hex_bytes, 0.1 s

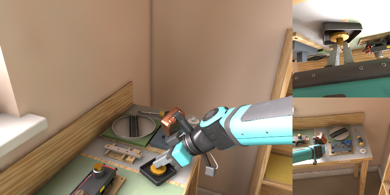R 34 452 531, -66 70 29, -40 0 -92, 12. Camera 494, 0 42 91, 100 1 0

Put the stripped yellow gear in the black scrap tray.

80E7FF80A800800800EF6
